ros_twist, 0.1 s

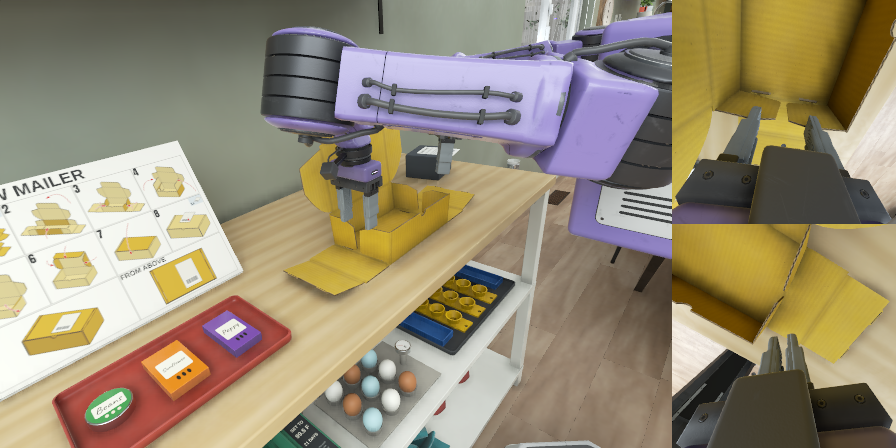R 483 -114 119, 1 18 -98, 67 -74 -13, 10. L 506 159 86, 1 0 -100, -100 -5 -1, 55. Base. Camera -9 668 423, 68 -59 -43, -69 -72 -10

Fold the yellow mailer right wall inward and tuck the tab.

right_twist: {linear: {x: 0.066, y: -0.212, z: -0.066}, angular: {x: -0.27, y: 0.07, z: -1.02}}
right_gripper: {position: 0.010}
left_twist: {linear: {x: 0.000, y: 0.000, z: 0.000}, angular: {x: 0.00, y: 0.00, z: 0.00}}
left_gripper: {position: 0.056}
cmd_vel: {linear: {x: 0.000, y: 0.000}, angular: {z: 0.00}}
